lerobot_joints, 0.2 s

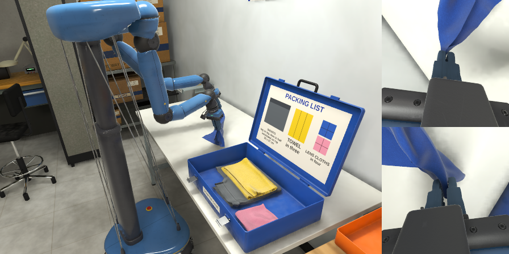R joints -4 0 99 -4 -86 -15, 485 -200 134, 22 -5 -97, 31 -94 12, 11. L joints -18 30 62 9 -67 -128, 661 -10 174, 34 -27 -90, -51 75 -42, 2. Torso joints 837. Base. Camera -447 -1327 850, 49 76 -43, 82 -57 -7
{"right_j1.pos": -4.3, "right_j2.pos": 0.0, "right_j3.pos": 99.1, "right_j4.pos": -3.6, "right_j5.pos": -86.5, "right_j6.pos": -14.8, "right_grip.pos": 12, "left_j1.pos": -18.2, "left_j2.pos": 29.7, "left_j3.pos": 61.6, "left_j4.pos": 9.0, "left_j5.pos": -67.1, "left_j6.pos": -127.8, "left_grip.pos": 2, "t1.pos": 837.5, "forward.pos": 0.0, "left.pos": 0.0, "turn_left.pos": 0.0}

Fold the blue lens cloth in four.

{"right_j1.pos": -3.4, "right_j2.pos": 1.0, "right_j3.pos": 96.2, "right_j4.pos": -3.1, "right_j5.pos": -85.1, "right_j6.pos": -14.5, "right_grip.pos": 6, "left_j1.pos": -18.3, "left_j2.pos": 30.0, "left_j3.pos": 60.7, "left_j4.pos": 9.1, "left_j5.pos": -66.3, "left_j6.pos": -127.9, "left_grip.pos": 4, "t1.pos": 837.5, "forward.pos": 0.0, "left.pos": 0.1, "turn_left.pos": 0.0}
